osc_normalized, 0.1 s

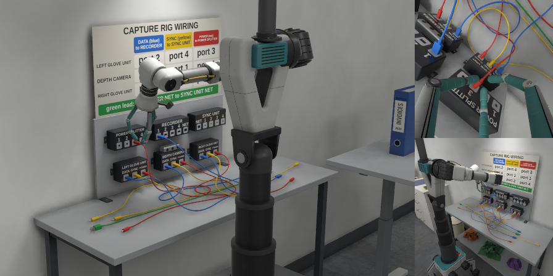R 571 -19 229, 37 -9 -93, -17 97 -16, 20, tips 0 -17 199, 14 8 199, -13 8 199. Base. Camera -1193 1428 843, 68 -69 -26, -71 -70 1

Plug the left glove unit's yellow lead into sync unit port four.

[-0.041, 0.074, -0.002, -0.005, 0.006, 0.078, 0.75, 0.000, -0.041, 0.019, 0.054, 0.028, 0.022, -0.054, 0.031, 0.022, 0.000, 0.000, 0.000]
